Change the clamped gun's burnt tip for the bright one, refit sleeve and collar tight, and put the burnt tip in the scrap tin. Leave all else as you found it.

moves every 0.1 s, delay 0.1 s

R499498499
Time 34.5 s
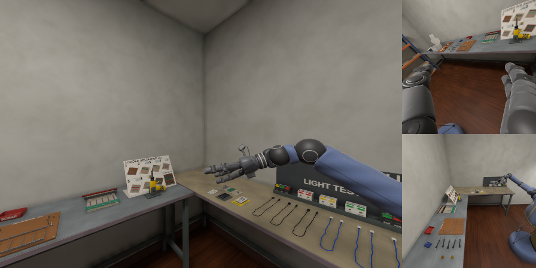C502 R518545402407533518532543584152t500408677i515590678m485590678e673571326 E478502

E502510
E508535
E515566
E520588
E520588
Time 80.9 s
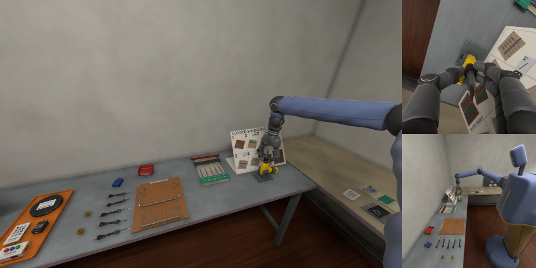C527 R608641441499600500424500565017t500481676i515519677m485521677e653535345 E484527

R500497501501450500500
R499497501500450500500
R499497501500449500500
R498497501500449500500e494493504
R498497501501450500500
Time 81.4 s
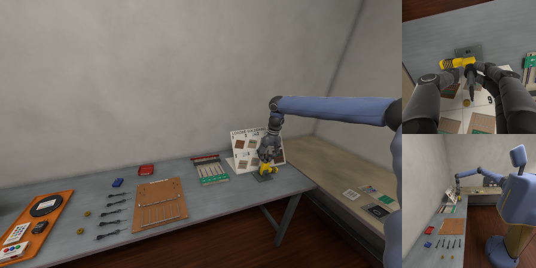C527 R609641442499600499402499479017t500481676i515519677m485521677e651532346 E484527

R498497500500450500500
R497497500500449500500e493493504
R497497500500449500500
R497497500501450500500e494492503
R497497499500450500500
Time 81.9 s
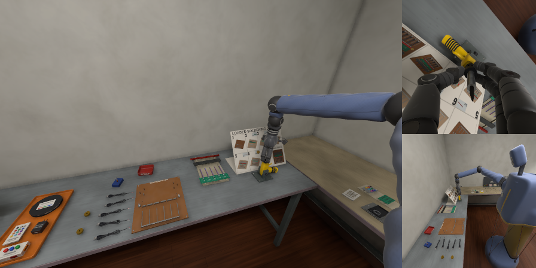C527 R608641443500600499456499410017t500481676i515519677m485521677e649527346 E484527

R497497499500449500500
R497497499500448500500e494492503
R497497498500448501500
R497497497500448501500e494491502
R497497497500448500500
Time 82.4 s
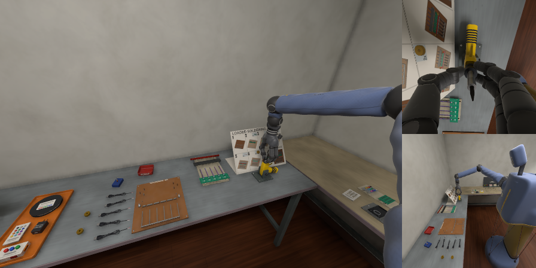C527 R607641443500600499545499411017t500481676i515519677m485521678e647522346 E484527

R497497497500447500500
R498497496500447500500e494490502
R498497496500447500500e494489501
R499497496500448500500e493490502
R499497496500449500500e495494502
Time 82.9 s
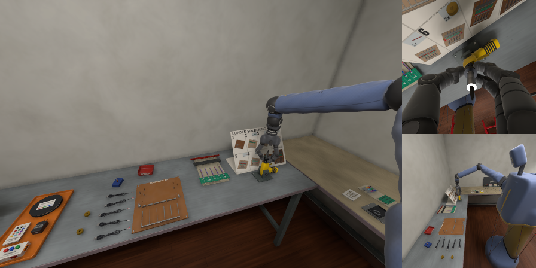C527 R607641443501600500599499485017t500481676i515519677m485521678e645516346 E484527

R500497497500458500500e497498502
R500498497500477500500
hold
hold
R500498498500503500500t500510496i500494498m500493498
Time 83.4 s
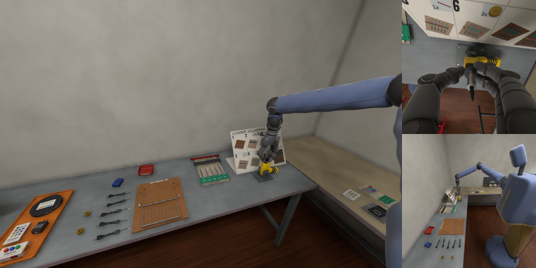C527 R607641442500600501595499532017t500481676i515519677m485521678e644514346 E484527

R500497498500506500500t500504498i500498499m500497499e502511503
R500497498500513500500t500499500i500501500m500501500
R500498499500522500500t500498500i500502500m500502500
R500498499500536500500t500497500i500503500m500503500
R499498500500547500500t500497500i500504500m500504500
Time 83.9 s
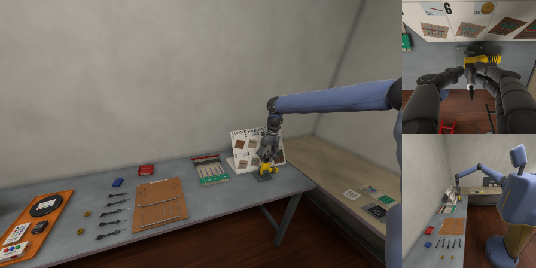C527 R607641442500600500600500510022t500478677i515521678m485523678e646519346 E484527

R500499500500553500500t500494500i500506500m500505500e501513504
R500499500500553500500i500504500m500502500
R500498499500552499500t500497500
R500498499500551499500e500512504
R500498500500550500500
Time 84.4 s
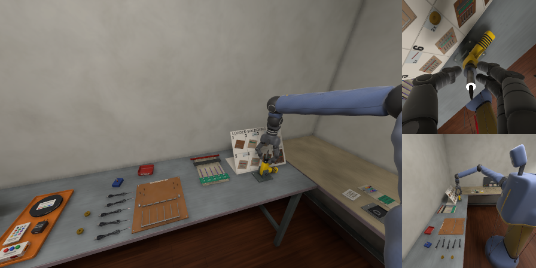C527 R607640443501600500567499426033t500472677i515527678m485527678e648524346 E484527

R501499499500550500500
R501498499500550500500e501510502
R501498499500550500500
R500498499500550499500
R500498498500550499500e501509502
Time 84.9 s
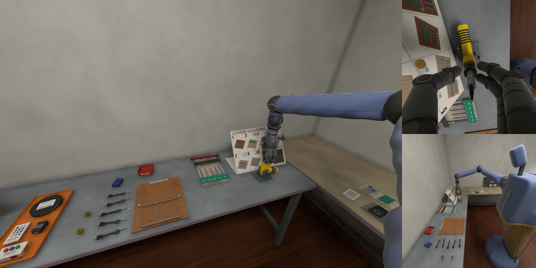C527 R608640443500600499482499402033t500472677i515527678m485527678e650529346 E484527

R500498497500550500500
R500498497500551500500
R500499497500550500500e501509501
R500499498500550499500
R499497498500551499500
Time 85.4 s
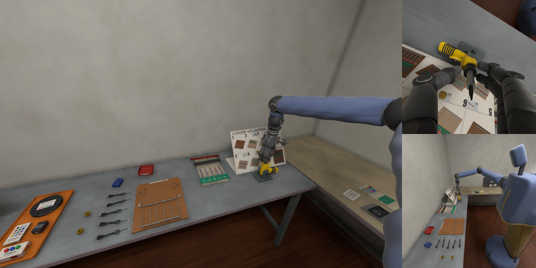C527 R608641442500600499411499454033t500472677i515527678m485527678e652533346 E484527

R499498497500550500500e501507501
R499499497500550500500
R499498497500550500500
R499498497500551500500
R499498498501551500500e501507501
